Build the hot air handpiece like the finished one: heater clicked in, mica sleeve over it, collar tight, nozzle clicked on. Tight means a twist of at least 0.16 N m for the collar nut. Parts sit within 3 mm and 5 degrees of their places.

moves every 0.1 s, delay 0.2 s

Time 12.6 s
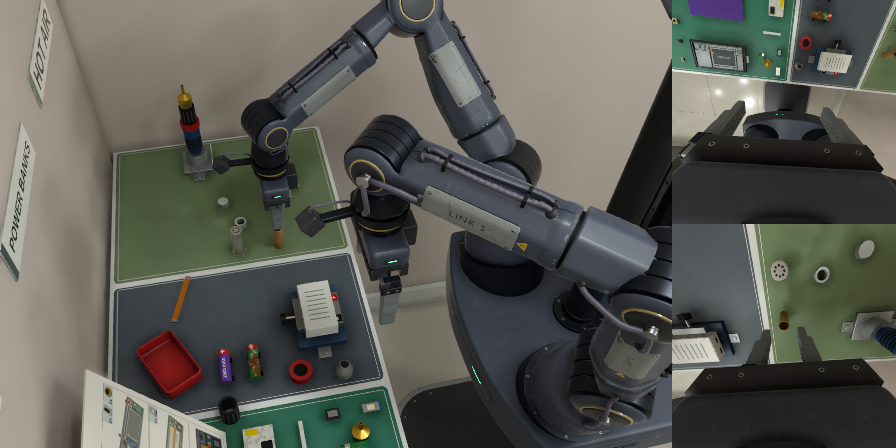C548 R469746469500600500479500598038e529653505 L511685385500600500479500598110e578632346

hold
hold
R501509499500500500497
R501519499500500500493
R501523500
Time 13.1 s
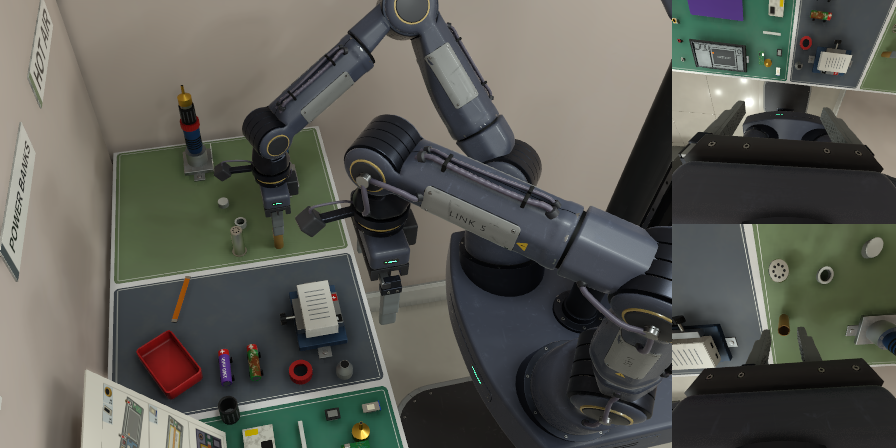C548 R469751469500600500479500598038e528655505 L511685385500600500479500598110e578632345

R501521500
R501512499e494508503
hold
hold
R501499500500500500485
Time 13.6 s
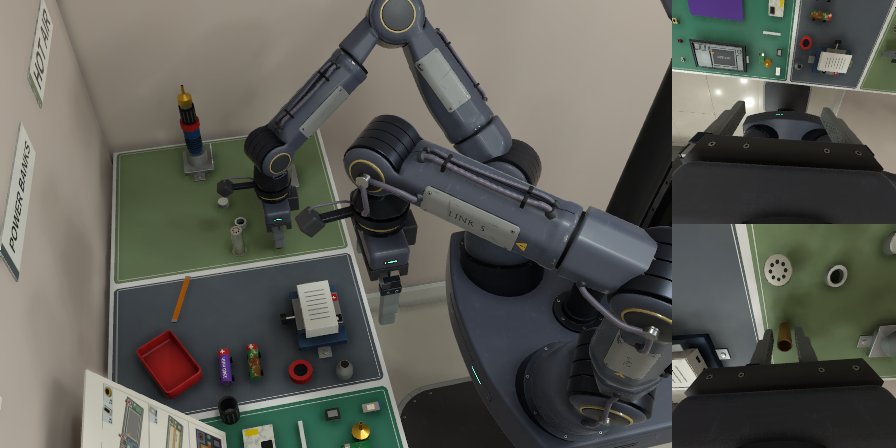C548 R469760468500600500479500598031e524659506 L511685385500600500479500598110e578632346

R501499500
hold
hold
R501498499
R501490499
R501479500
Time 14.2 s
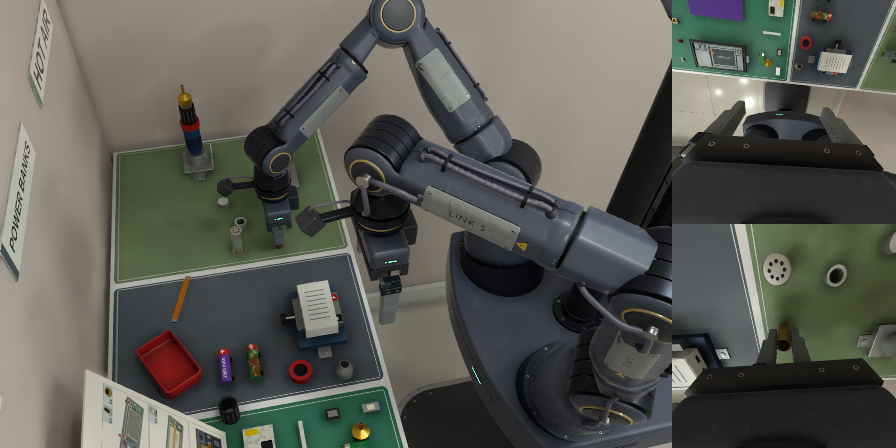C548 R469760469500600500479500598019e524659506 L511685385500600500479500598110e578632346

R501467502
R501458505
R501453513
R501455521
R501461529e522490504
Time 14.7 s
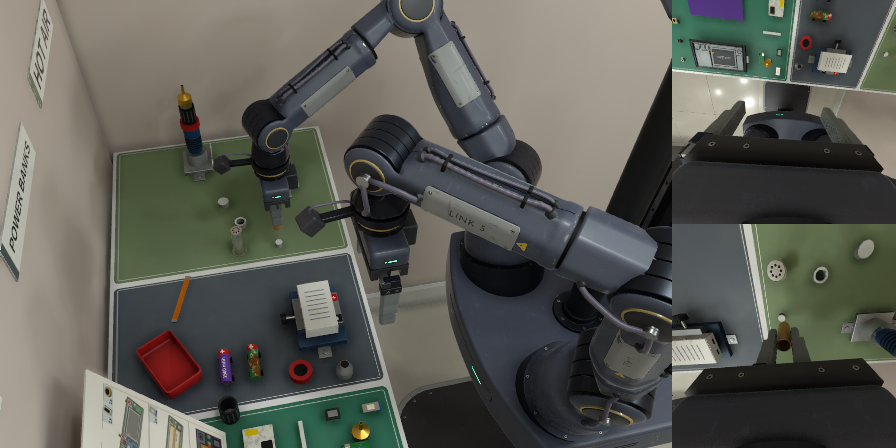C548 R469744470500600500479500598019e530653505 L511685385500600500479500598110e578632346

R500465537e521492506
R500470541e518494505
R500473544
R501475545
R501474545
